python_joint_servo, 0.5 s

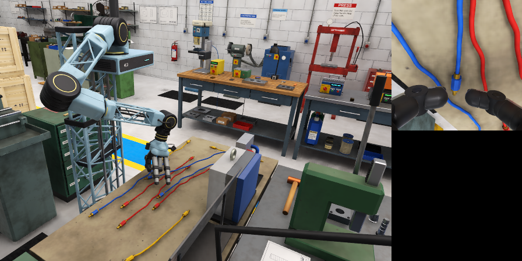R joints 82 109 50 123 -132 90 94, 381 -199 34, -16 -28 -95, 79 -61 5, 21, tips 0 -23 157, 30 125 157, 0 21 160, -30 125 157. Torso joints 874. Base. Camera 925 -1160 746, -29 87 -40, 94 34 5
arm.servo_j([1.431, 1.906, 0.867, 2.155, -2.305, 1.567, 1.645])
arm.gripper.move(0.021)
arm.move_thumb(0.000, -0.023, 0.157)
arm.move_index(0.030, 0.125, 0.157)
arm.move_middle(0.000, 0.021, 0.160)
arm.move_ring(-0.030, 0.125, 0.157)
torso.move(0.874)
base.move(0.000, 0.000, 0.000)

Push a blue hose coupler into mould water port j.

arm.servo_j([1.385, 1.896, 0.821, 2.125, -2.301, 1.512, 1.712])
